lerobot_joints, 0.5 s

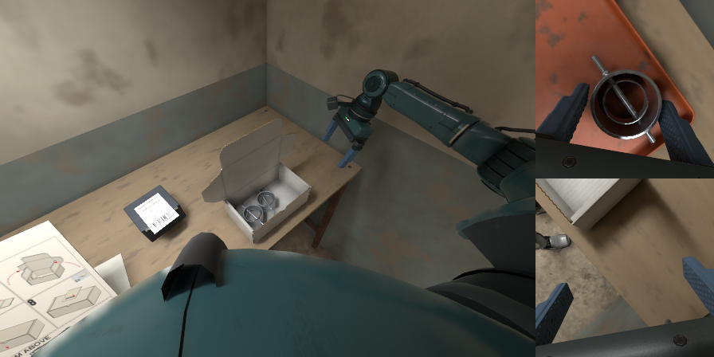R joints 53 53 -52 77 85 -86 -72, 513 -334 160, 1 31 -95, 100 -4 0, 110. L joints 70 59 -116 43 102 -42 51, 460 649 31, 13 25 -96, 89 -45 1, 69. Torso joints 492. Base. Camera 102 -19 614, 61 -16 -78, -25 -97 0
{"right_j1.pos": 53.2, "right_j2.pos": 52.9, "right_j3.pos": -52.4, "right_j4.pos": 76.9, "right_j5.pos": 85.0, "right_j6.pos": -85.6, "right_j7.pos": -71.6, "right_grip.pos": 100, "left_j1.pos": 70.1, "left_j2.pos": 59.3, "left_j3.pos": -115.7, "left_j4.pos": 43.4, "left_j5.pos": 102.0, "left_j6.pos": -42.3, "left_j7.pos": 51.3, "left_grip.pos": 63, "t1.pos": 492.2, "forward.pos": 0.0, "left.pos": 0.0, "turn_left.pos": 0.0}

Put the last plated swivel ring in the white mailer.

{"right_j1.pos": 53.3, "right_j2.pos": 53.0, "right_j3.pos": -52.3, "right_j4.pos": 77.1, "right_j5.pos": 85.2, "right_j6.pos": -85.8, "right_j7.pos": -71.5, "right_grip.pos": 100, "left_j1.pos": 75.6, "left_j2.pos": 61.5, "left_j3.pos": -120.2, "left_j4.pos": 47.8, "left_j5.pos": 101.2, "left_j6.pos": -43.1, "left_j7.pos": 53.4, "left_grip.pos": 48, "t1.pos": 489.9, "forward.pos": 0.0, "left.pos": 0.0, "turn_left.pos": 0.0}
